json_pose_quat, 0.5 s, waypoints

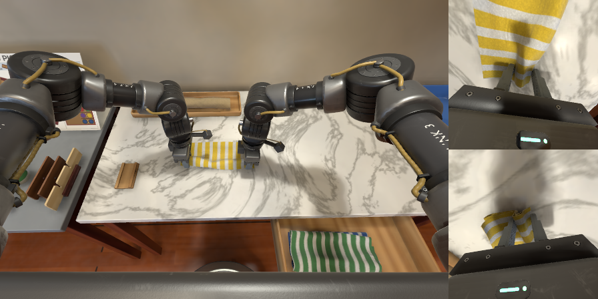R 522 -88 836, 5 0 -100, -100 4 -5, 31. L 532 137 835, 5 0 -100, -100 3 -5, 38. Base. Head 0 54. Camera 122 0 1472, 58 0 -81, 0 -100 0
{"right": {"position": [0.522, -0.088, 0.836], "rotation": [0.019, -0.691, 0.723, -0.016], "gripper": 0.031}, "left": {"position": [0.532, 0.137, 0.835], "rotation": [0.018, -0.695, 0.719, -0.017], "gripper": 0.038}, "base": [0.000, 0.000, 0.000], "head": [0.001, 0.950]}

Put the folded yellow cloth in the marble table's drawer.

{"right": {"position": [0.529, -0.089, 0.833], "gripper": 0.021}, "left": {"position": [0.539, 0.137, 0.833], "rotation": [0.018, -0.692, 0.722, -0.018], "gripper": 0.028}, "head": [0.004, 0.950]}
